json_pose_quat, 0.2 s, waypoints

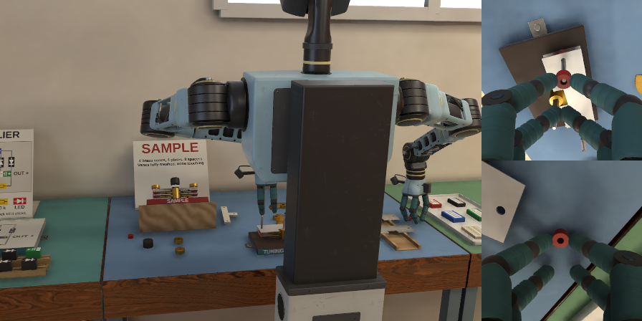R 439 -504 17, -7 -4 -100, 50 -86 0, 14, tips 19 -16 131, 19 14 131, -19 16 131, -19 -16 131. L 352 20 106, -2 -8 -100, 97 -26 0, 10, tips 18 15 130, 19 -11 131, -19 -6 128, -19 6 128. Base. Camera -1118 403 666, 95 -19 -26, -19 -98 2
{"right": {"position": [0.439, -0.504, 0.017], "rotation": [0.011, 0.965, 0.260, -0.041], "gripper": 0.014, "thumb": [0.019, -0.016, 0.131], "index": [0.019, 0.014, 0.131], "middle": [-0.019, 0.016, 0.131], "ring": [-0.019, -0.016, 0.131]}, "left": {"position": [0.352, 0.020, 0.106], "rotation": [0.025, 0.793, 0.608, -0.035], "gripper": 0.010, "thumb": [0.018, 0.015, 0.130], "index": [0.019, -0.011, 0.131], "middle": [-0.019, -0.006, 0.128], "ring": [-0.019, 0.006, 0.128]}, "base": [0.000, 0.000, 0.000]}

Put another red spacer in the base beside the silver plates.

{"right": {"position": [0.439, -0.504, 0.016], "rotation": [0.011, 0.965, 0.260, -0.042], "gripper": 0.007, "thumb": [0.019, -0.011, 0.131], "index": [0.019, 0.010, 0.131], "middle": [-0.019, 0.011, 0.131], "ring": [-0.019, -0.011, 0.131]}, "left": {"position": [0.352, 0.020, 0.096], "gripper": 0.000, "thumb": [0.019, 0.008, 0.128], "index": [0.019, 0.000, 0.126], "middle": [-0.019, 0.000, 0.125], "ring": [-0.019, 0.001, 0.126]}}
